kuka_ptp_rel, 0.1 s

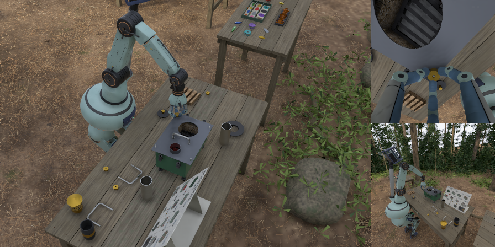R joints 5 2 119 1 48 167, 364 -30 192, 0 0 -100, -99 -14 0, 21, tips 0 -17 146, 16 10 146, -17 9 146. Torso joints 167. Base. Camera 955 -1329 1575, -27 65 -71, 90 42 5

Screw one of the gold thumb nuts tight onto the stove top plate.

PTP_REL {A1 0.03, A2 0.01, A3 -0.02, A4 0.02, A5 0.01, A6 -0.05}
GRIP(7.9)
SET_thumb({thumb_x 0.0, thumb_y -3.6, thumb_z 1.1})
SET_index({index_x 6.1, index_y 1.5, index_z 2.0})
SET_middle({middle_x -4.5, middle_y 3.5, middle_z 2.0})
